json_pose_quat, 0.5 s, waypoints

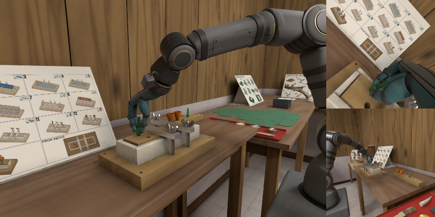R 458 290 99, 2 4 -100, 100 0 2, 7, tips 14 29 104, 20 49 105, 6 47 105. Base. Camera 90 598 238, 66 -72 -18, -74 -67 -1
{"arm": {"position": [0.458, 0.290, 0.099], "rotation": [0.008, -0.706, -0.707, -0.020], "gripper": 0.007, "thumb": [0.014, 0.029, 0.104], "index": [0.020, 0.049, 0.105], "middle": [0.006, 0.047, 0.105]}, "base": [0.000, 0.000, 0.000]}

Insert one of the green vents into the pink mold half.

{"arm": {"position": [0.457, 0.290, 0.092], "gripper": 0.000, "thumb": [0.015, 0.038, 0.101], "index": [0.019, 0.043, 0.104], "middle": [0.005, 0.043, 0.103]}}
